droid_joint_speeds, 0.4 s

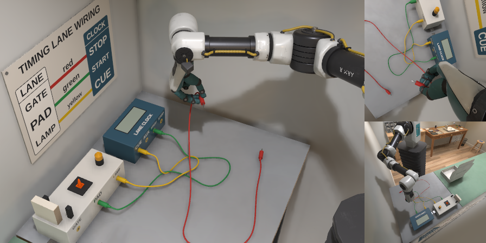R joints 5 72 79 66 -94 -3, 285 -638 217, -65 3 -76, 75 -14 -64, 5, tips 15 36 124, 24 57 125, 6 56 125, -10 42 56, -22 42 51. Torso joints 446. Base. Camera 535 331 1052, -15 -72 -68, -98 20 1

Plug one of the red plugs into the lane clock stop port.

[0.34, -0.19, -0.02, -0.66, -0.17, 1.06, 1.00, 0.000, 0.000, 0.000, 0.000, 0.000, 0.000, 0.000, 0.000, 0.000, 0.000, 0.000, 0.000, 0.000, 0.000, 0.000, 0.000, 0.000, 0.000, 0.000]
